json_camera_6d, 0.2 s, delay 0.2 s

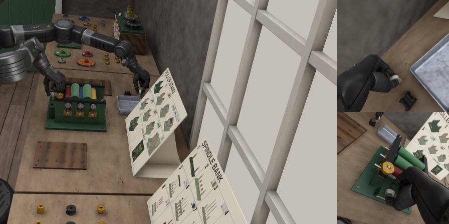R -482 -76 1849, -21 87 45, 97 15 17, 14, tips 15 25 124, 15 64 126, 6 44 70, -10 41 63, -21 39 57. L -139 -101 2135, -16 88 44, -99 -14 -7, 0, tips 15 -39 125, 16 -56 126, 6 -43 75, -10 -40 66, -22 -39 60. Base. Camera 918, 15 -88 -45
{"right": {"position": [-0.482, -0.076, 1.849], "rotation": [-0.079, -0.473, 0.878, 0.974, 0.153, 0.170], "gripper": 0.014, "thumb": [0.015, 0.025, 0.124], "index": [0.015, 0.064, 0.126], "middle": [0.006, 0.044, 0.070], "ring": [-0.010, 0.041, 0.063], "little": [-0.021, 0.039, 0.057]}, "left": {"position": [-0.139, -0.101, 2.135], "rotation": [0.000, 0.450, -0.893, -0.988, -0.140, -0.071], "gripper": 0.000, "thumb": [0.015, -0.039, 0.125], "index": [0.016, -0.056, 0.126], "middle": [0.006, -0.043, 0.075], "ring": [-0.010, -0.040, 0.066], "little": [-0.022, -0.039, 0.060]}, "base": [0.000, 0.000, 0.000]}

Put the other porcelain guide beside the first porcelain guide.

{"right": {"position": [-0.481, -0.079, 1.848], "rotation": [-0.079, -0.473, 0.878, 0.973, 0.153, 0.170], "gripper": 0.011, "thumb": [0.015, 0.028, 0.124], "index": [0.015, 0.066, 0.126], "middle": [0.006, 0.044, 0.073], "ring": [-0.010, 0.041, 0.065], "little": [-0.021, 0.039, 0.059]}, "left": {"position": [-0.139, -0.105, 2.133], "rotation": [0.000, 0.450, -0.893, -0.988, -0.140, -0.071], "gripper": 0.000, "thumb": [0.016, -0.046, 0.122], "index": [0.017, -0.047, 0.123], "middle": [0.006, -0.043, 0.072], "ring": [-0.010, -0.040, 0.063], "little": [-0.021, -0.039, 0.057]}, "base": [0.000, 0.000, 0.000]}
